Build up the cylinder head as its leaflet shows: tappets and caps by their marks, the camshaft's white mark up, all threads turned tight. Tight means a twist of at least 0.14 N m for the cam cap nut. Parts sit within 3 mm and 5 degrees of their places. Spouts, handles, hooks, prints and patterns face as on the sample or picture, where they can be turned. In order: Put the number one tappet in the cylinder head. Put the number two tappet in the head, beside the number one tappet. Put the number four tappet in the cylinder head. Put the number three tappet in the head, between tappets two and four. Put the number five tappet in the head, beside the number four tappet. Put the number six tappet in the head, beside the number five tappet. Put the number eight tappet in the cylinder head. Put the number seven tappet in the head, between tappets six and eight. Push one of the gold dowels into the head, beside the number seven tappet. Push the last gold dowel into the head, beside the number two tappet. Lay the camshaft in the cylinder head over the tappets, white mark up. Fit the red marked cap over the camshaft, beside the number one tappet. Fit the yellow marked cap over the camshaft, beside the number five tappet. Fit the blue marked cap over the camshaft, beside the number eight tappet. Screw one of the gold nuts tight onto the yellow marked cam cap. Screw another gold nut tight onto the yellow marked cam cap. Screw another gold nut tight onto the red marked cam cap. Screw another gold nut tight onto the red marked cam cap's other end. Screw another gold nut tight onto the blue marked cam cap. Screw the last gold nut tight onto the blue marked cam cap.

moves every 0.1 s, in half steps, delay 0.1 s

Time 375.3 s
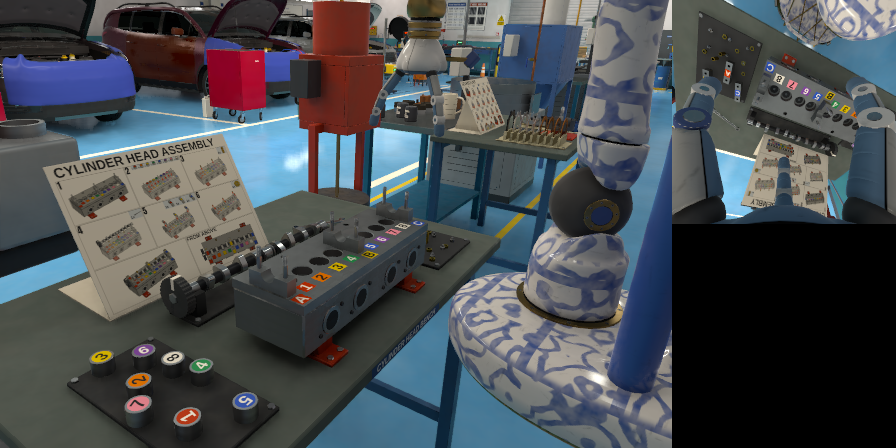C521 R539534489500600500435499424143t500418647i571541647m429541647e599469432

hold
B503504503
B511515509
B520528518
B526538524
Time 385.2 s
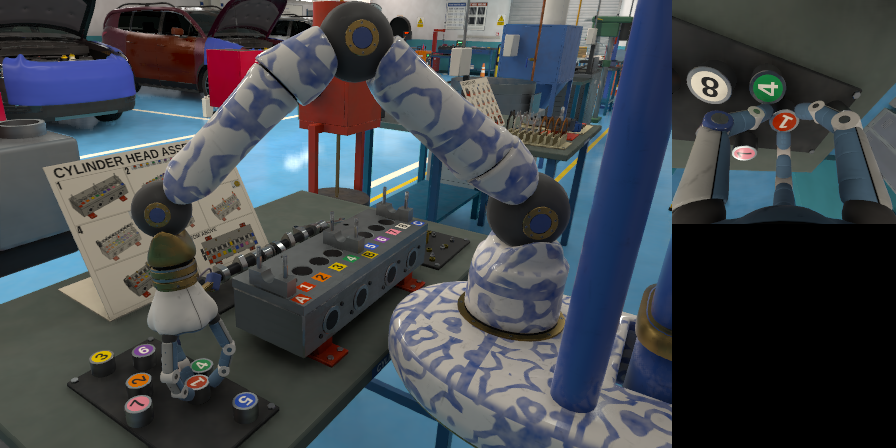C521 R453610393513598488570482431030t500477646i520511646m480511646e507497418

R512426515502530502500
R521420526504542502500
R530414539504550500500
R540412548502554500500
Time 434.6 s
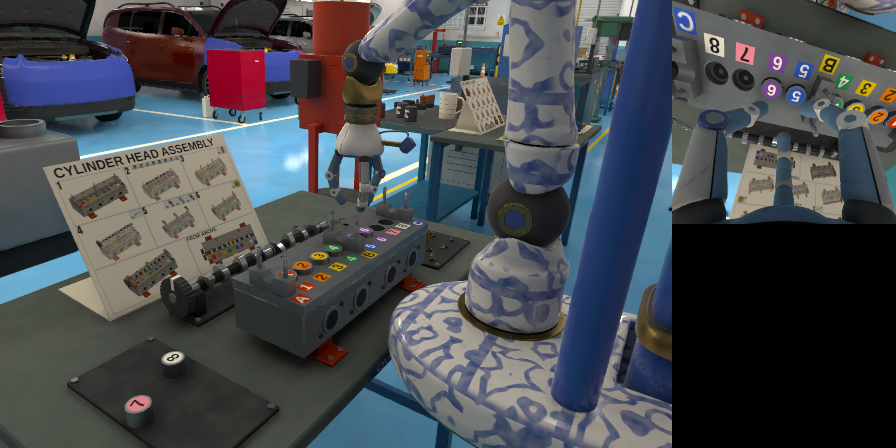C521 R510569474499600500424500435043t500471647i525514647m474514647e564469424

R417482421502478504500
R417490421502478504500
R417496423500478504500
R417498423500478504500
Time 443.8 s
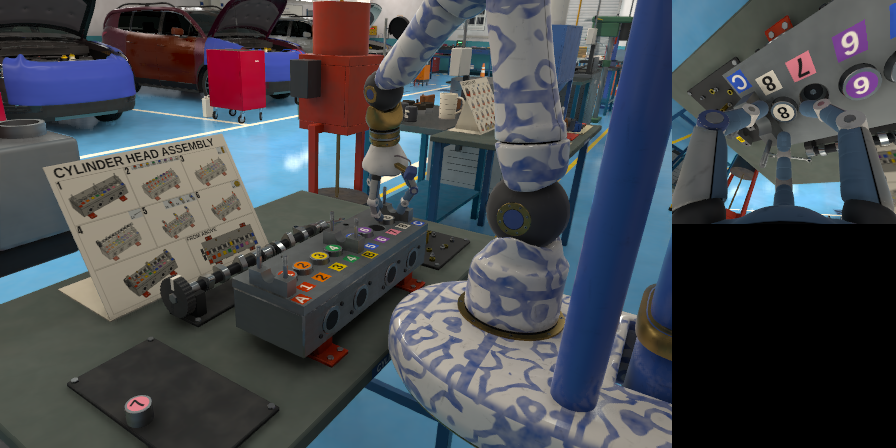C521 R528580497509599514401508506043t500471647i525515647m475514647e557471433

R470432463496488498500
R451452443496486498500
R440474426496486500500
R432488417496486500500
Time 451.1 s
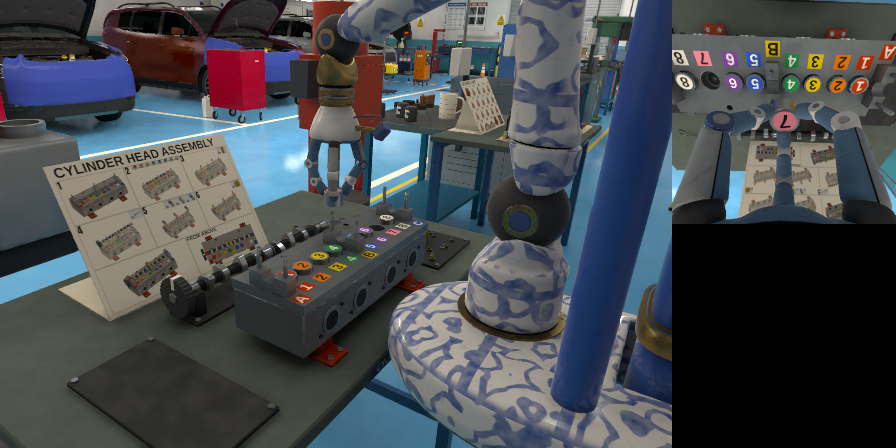C521 R502561464499600499410499456029t500478646i520511646m481511646e566469422

R568516583502508498500
R565526581502508498500
R561538576502508498500
R544554555502508500500
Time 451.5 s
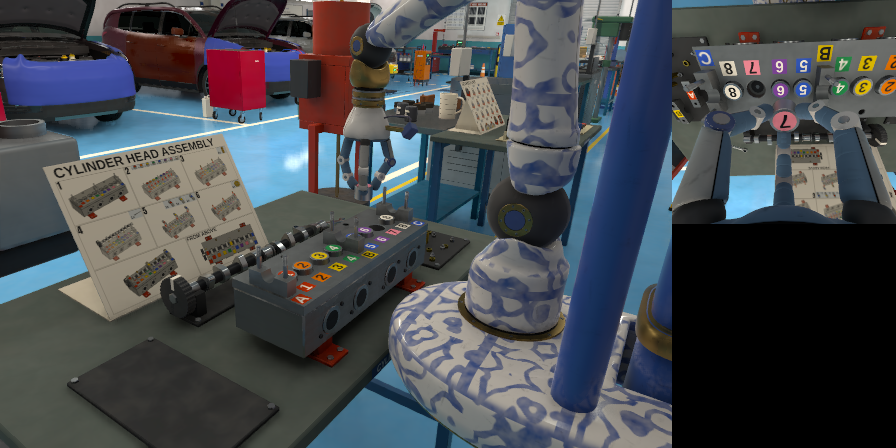C521 R517564481499600499408499462029t500478646i520511646m481511646e566469424

R526564535502506500500
R512560517502504498500
R502548504500504498500
R500528500
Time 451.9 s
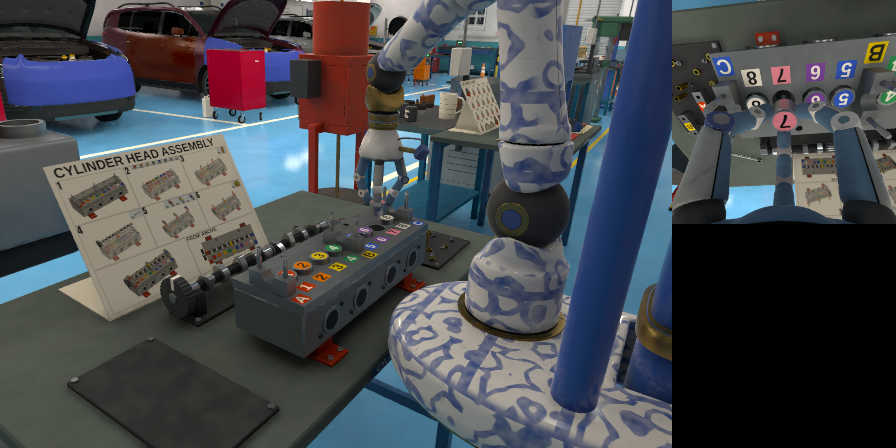C521 R523577490500600499406499466029t500478646i520511646m481511646e560470431

hold
hold
hold
R498506500502500502500
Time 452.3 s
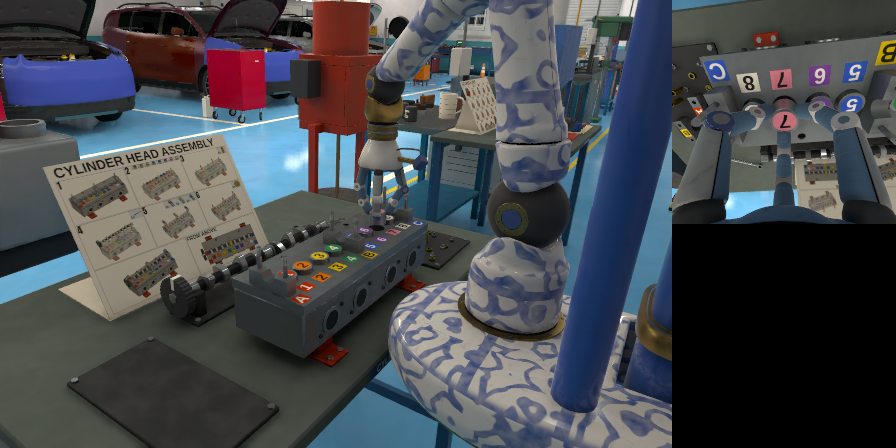C521 R524580490500600499406500467029t500478646i520511646m481511646e558471433

R496514502
R498516502
R498516502
R500516500
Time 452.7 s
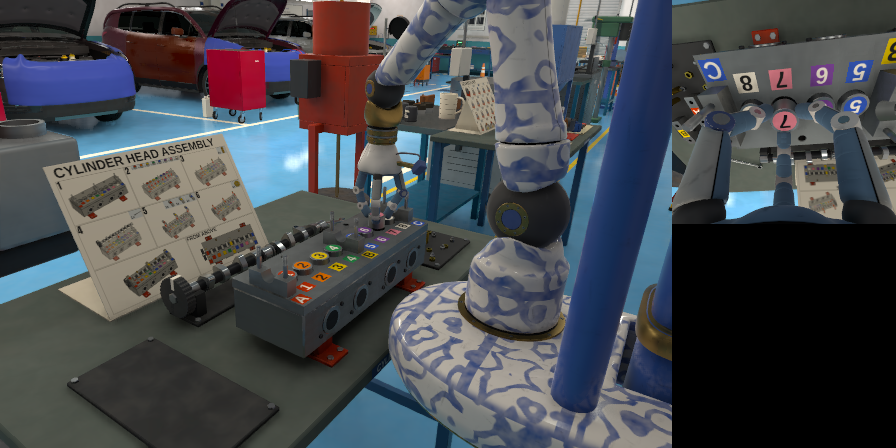C521 R523583490499600500405499467029t500478646i520511646m481511646e558471434

R500516500i482491491m518491491
hold
R500502500
hold
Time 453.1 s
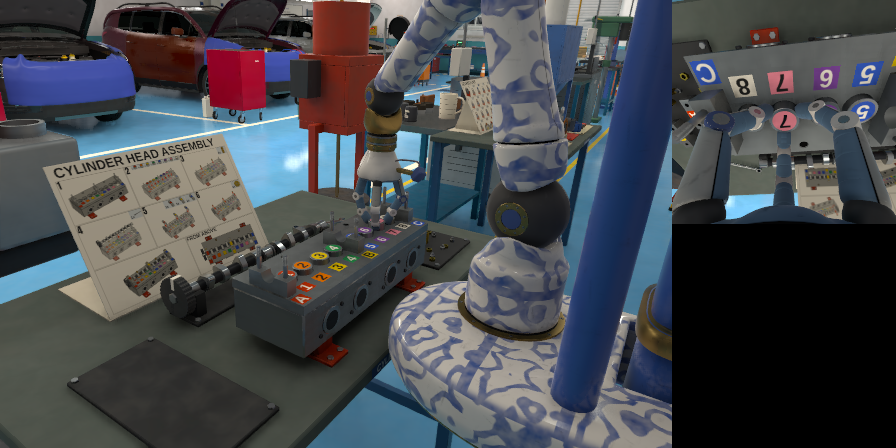C521 R523586490499600500406499467029t500478646i520511646m481511646e556471435

hold
R500498500t500507497i490495496m509495496
R500496500t500499500i499500500m501500500
Ri501500500m499500500
Rt500499500i501501500m499501500
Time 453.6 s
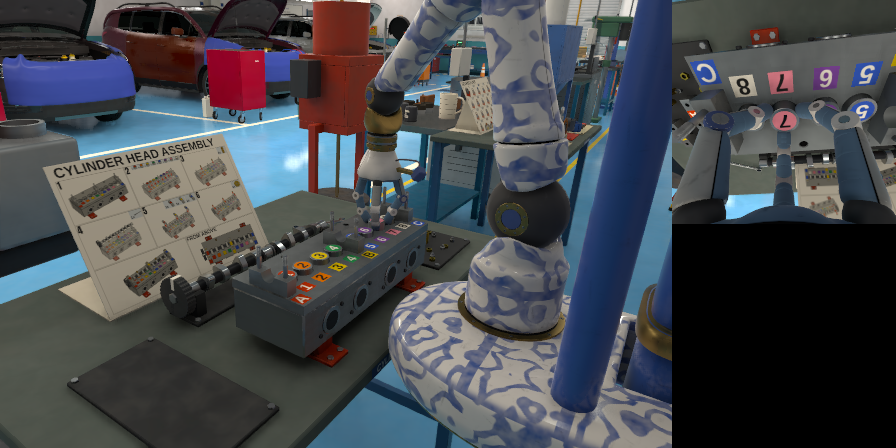C521 R523585490499600500405499467032t500476646i521512647m480512647e556471435

Rt500498500i501501500m499501500
Rt500497500i502501500m498501500
Ri503501500m497501500
Rt500498500i502501500m497502500
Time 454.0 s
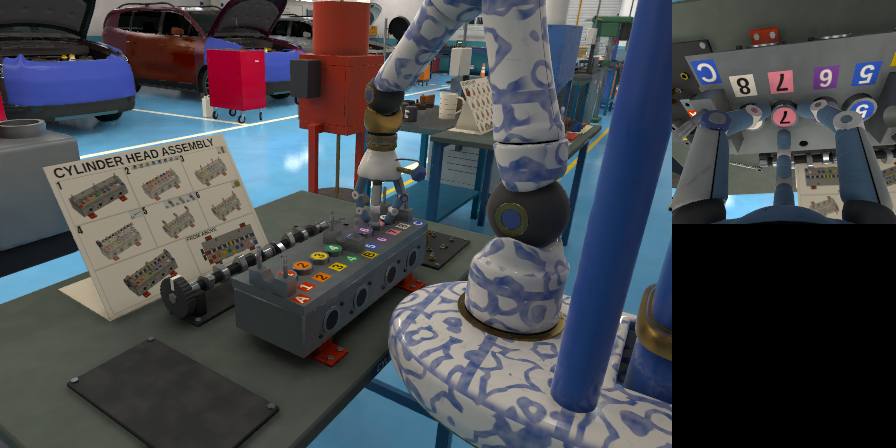C521 R523585490499600500405499467037t500474646i523513647m478513647e556471435

R500494500t500502501i496499500m503498500
R500472500t500504501i495498500m505497500
R500448500t500505500i495498500
R507426507500496498500t500502499i497498499m503499499
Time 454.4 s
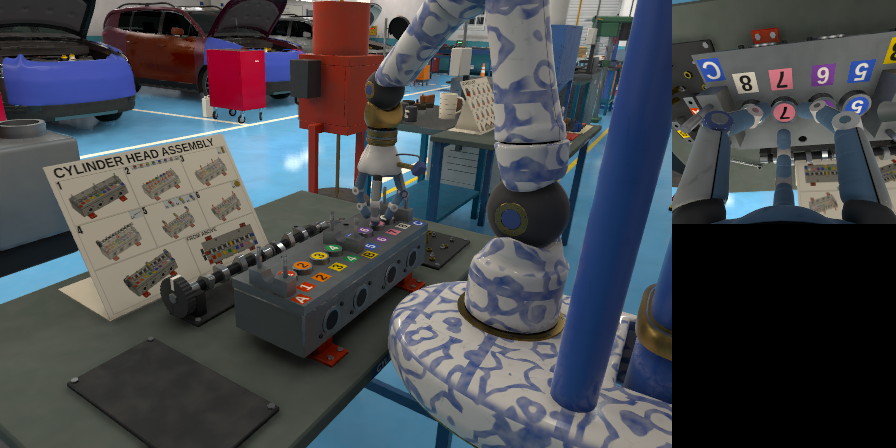C521 R523581490499600500405499467032t500476647i521512647m480511647e558471434

R516418520500494498500t500507497i492495496m508496496
R533432543500494500500t500502499i497498499m503498499
R549456565498494500500t500506498i492496497m508495497
R559484578498494500500t500509496i489494494m512493494
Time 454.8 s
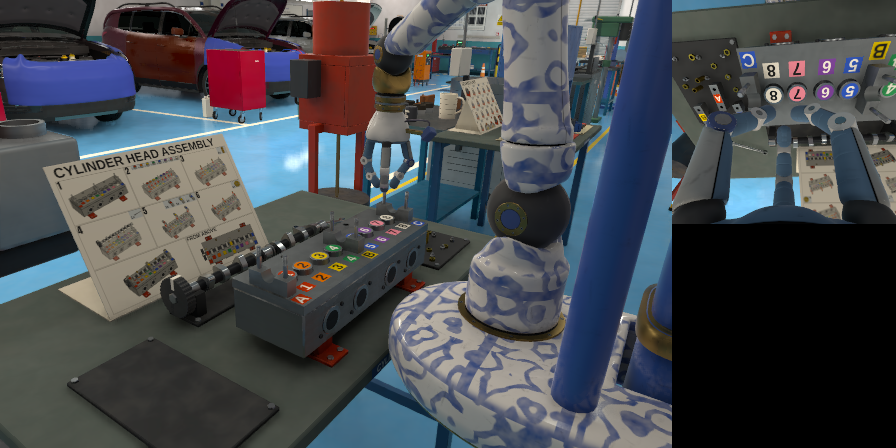C521 R528566496499600500407499463021t500481645i515509645m485509645e563470429

R561504582500492500500t500512495i486492492m514492492
R561520580502492498500t500495503i507504504m492505504
R561528578502494498500m488507506
R559536578500494500500
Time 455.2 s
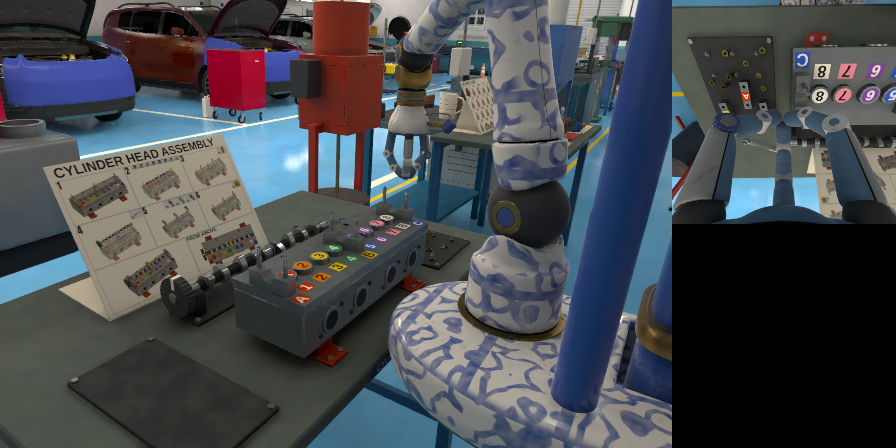C521 R541568513499600499409499458010t500485644i511506643m490506643e559472439

R557542576500494500500
R557550574502494500500
R552556567504494500500
R545568557502492500500
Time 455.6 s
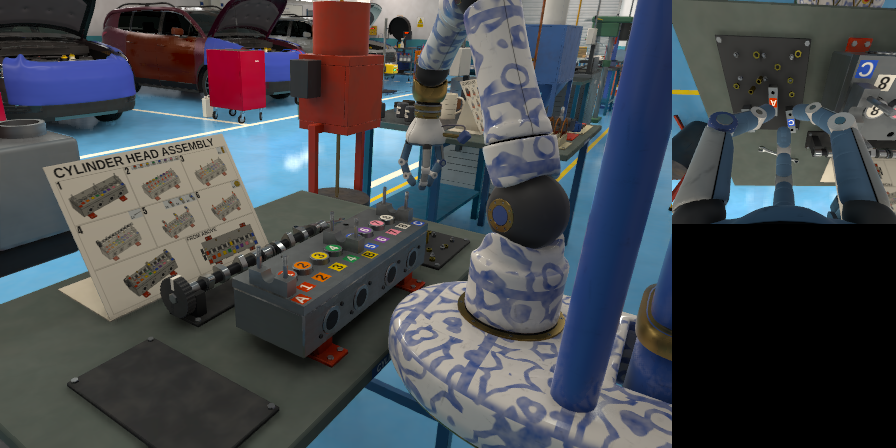C521 R553577529499600499411499454025t500480647i517510647m483510646e556478454

R536578548502492500500
R519580530502494500500
R509576513502496500500e488530538
R502564502e489524527
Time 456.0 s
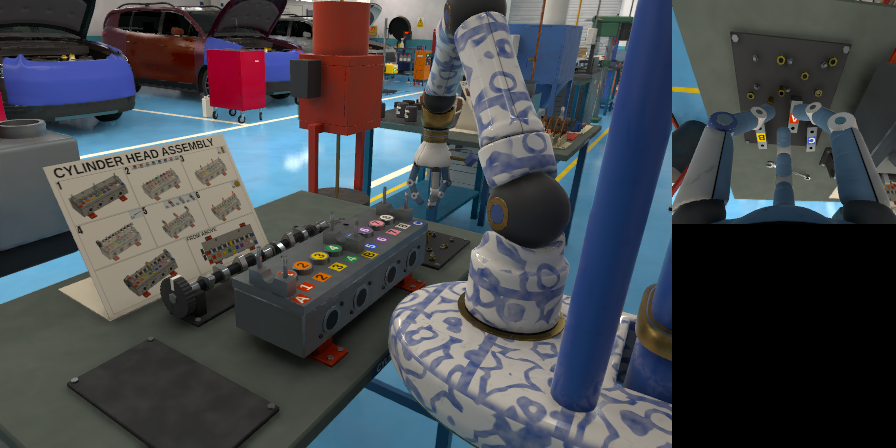C521 R559593538499600499413499450025t500480647i517510647m482510646e556486468

R500546500502498500500
R500524500
hold
hold
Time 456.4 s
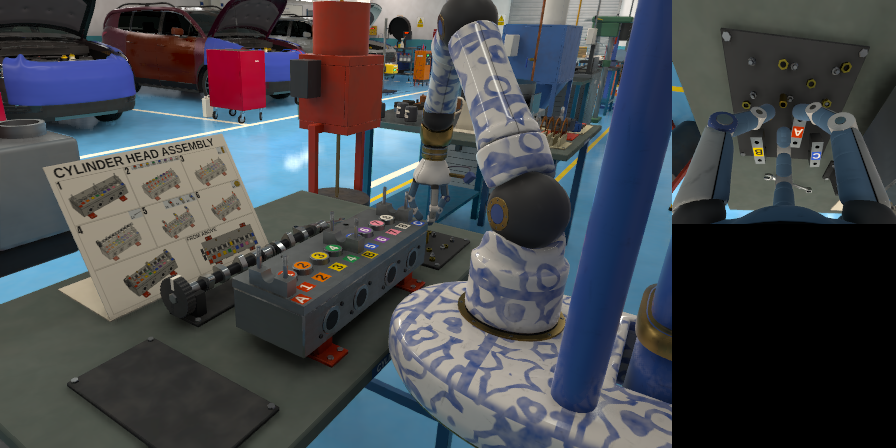C521 R560602538499600500414499449025t500480647i517510647m482510646e555490472

hold
R502520502500488500500
R504542504500478500500
R504550502500484500500
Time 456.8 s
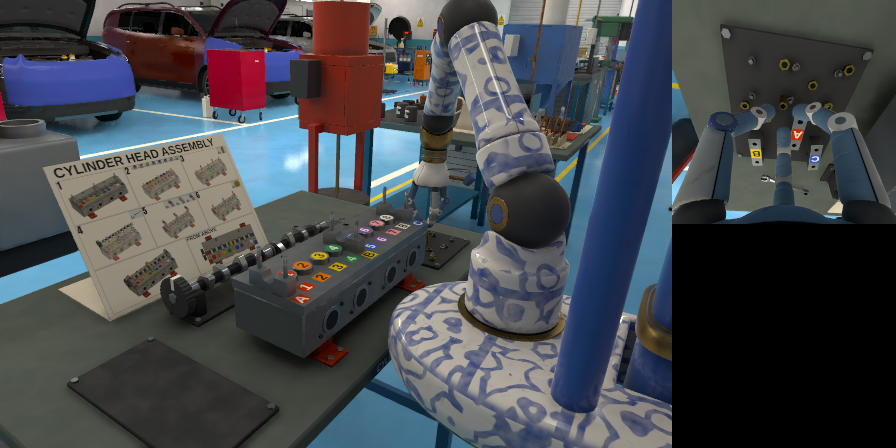C521 R560604538499600500417499444025t500480647i517510647m482510646e555491473

R502544500500494500500t500503500i497498500m502499500
R500528500t500505500i496497500m504498500
Rt500505500i495497500
Rt500505500i495497500m504498500
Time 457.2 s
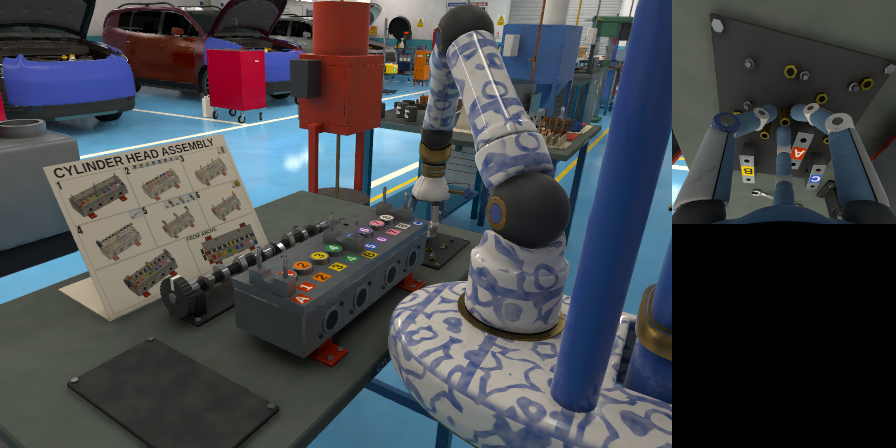C521 R560612539499600500420499440019t500483647i515508647m485509646e555495478

R500500498t500505500i495497500m504498500
Rt500505500i495497500m504498500
Rt500505500i495497500m504498500
Rt500502499i497498498m502499499
